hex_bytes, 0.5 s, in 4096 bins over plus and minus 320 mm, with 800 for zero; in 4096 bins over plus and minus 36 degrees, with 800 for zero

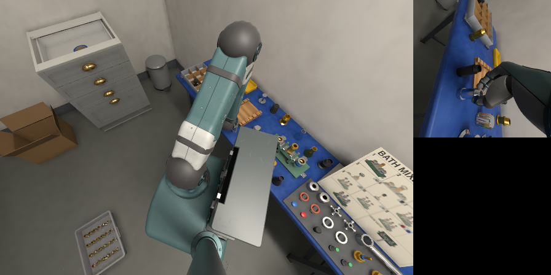R 163 786 502, 41 91 -1, 3 0 100, 18, tips 15 27 125, 21 63 126, 4 58 126. Base. Head -71 62. Camera 856, 0 88 47, 100 0 0

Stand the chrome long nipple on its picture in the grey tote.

7C081D7587FB8027F2FF780383D7F08007D97F37FF7F77F9800800800800800
